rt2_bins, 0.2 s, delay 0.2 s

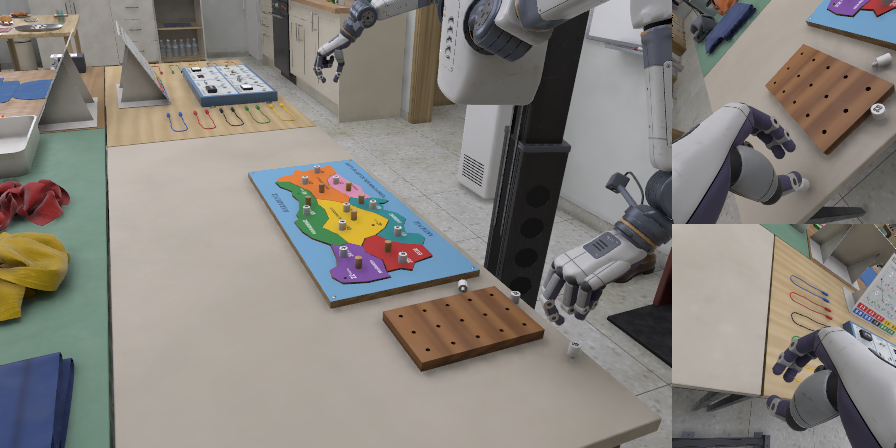R 399 -479 169, 0 0 -100, 100 0 0, 23, tips 15 28 124, 24 66 125, 6 66 125, -10 40 66, -21 40 59. L 47 644 70, 1 0 -100, -99 -12 -1, 22, tips 15 -28 125, 24 -65 125, 6 -65 125, -10 -40 66, -21 -39 60. Base. Camera 406 1294 549, -2 -89 -46, -100 1 1

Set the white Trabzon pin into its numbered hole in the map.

0 128 128 128 128 128 128 194 128 128 128 128 128 128 128 128 128 128 128 128 128 128 128 127 128 127 128 128 128 197 128 128 128 128 128 128 128 128 128 128 128 128 128 128 128 128 128 128
